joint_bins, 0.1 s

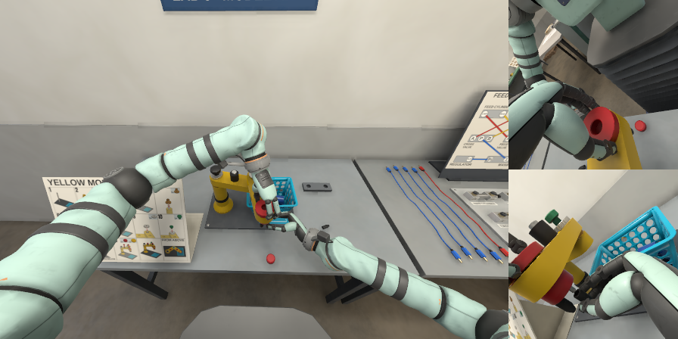R joints 18 49 -52 116 134 5 0, 382 -38 147, -2 100 -3, 99 2 -17, 6, tips 9 27 105, 21 45 106, 4 47 106. L joints 73 27 -53 90 145 -113 -32, 374 -17 236, 1 0 -100, 82 57 1, 45, tips 13 -10 104, 20 -67 105, 5 -69 105. Torso joints 301. Base. Head 2 40. Camera 114 1 634, 72 2 -70, 3 -100 0

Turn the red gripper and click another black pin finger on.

132 131 124 130 130 133 128 0 128 128 128 128 128 128 128 128 128 128 128 128 128 128 128 128 95 128 128 128 128 128 128 128 128 128 128 128 128 128 128 128
